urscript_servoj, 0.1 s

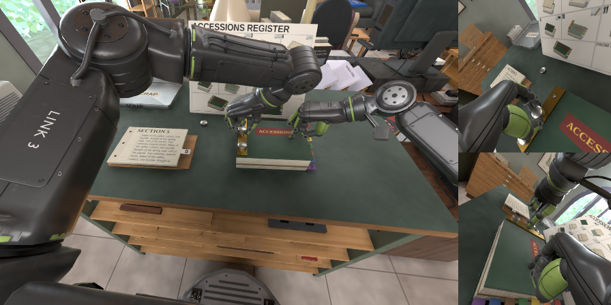R joints 65 50 -55 94 114 -62 -46, 497 -130 68, 7 35 -93, 19 92 36, 0, tips 21 44 80, 17 51 125, 6 44 75, -10 40 66, -20 34 61. L joints 112 -1 -108 78 93 -107 142, 489 15 85, 0 0 -100, -35 -94 0, 16, tips 16 -35 123, 24 -67 125, 6 -64 124, -10 -43 56, -22 -42 51. Torso joints 325. Base. Head 7 49. Camera 98 8 431, 65 8 -75, 12 -99 0
servoj([1.1301, 0.8728, -0.9641, 1.6463, 1.9854, -1.0787, -0.8036]) # right
rq_move(255) # right
set_thumb([0.021, 0.044, 0.080]) # right
set_index([0.017, 0.051, 0.125]) # right
set_middle([0.006, 0.044, 0.075]) # right
set_ring([-0.010, 0.040, 0.066]) # right
set_little([-0.020, 0.034, 0.061]) # right
servoj([1.9530, -0.0240, -1.8912, 1.3618, 1.6291, -1.8707, 2.4740]) # left
rq_move(212) # left
set_thumb([0.016, -0.035, 0.123]) # left
set_index([0.024, -0.067, 0.125]) # left
set_middle([0.006, -0.064, 0.124]) # left
set_ring([-0.010, -0.043, 0.056]) # left
set_little([-0.022, -0.042, 0.051]) # left
set_torso([0.325])
set_base([0.000, 0.000, 0.0000])
set_head([0.1204, 0.8517])

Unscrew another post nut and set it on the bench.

servoj([1.1194, 0.8696, -0.9769, 1.6425, 1.9714, -1.0783, -0.8089]) # right
set_index([0.017, 0.048, 0.125]) # right
set_middle([0.006, 0.043, 0.074]) # right
servoj([1.9908, 0.0174, -1.9024, 1.4211, 1.6081, -1.8244, 2.3886]) # left
rq_move(252) # left
set_thumb([0.018, -0.044, 0.120]) # left
set_index([0.023, -0.058, 0.123]) # left
set_middle([0.006, -0.062, 0.123]) # left
set_ring([-0.011, -0.042, 0.056]) # left
set_base([0.000, 0.000, 0.0001])
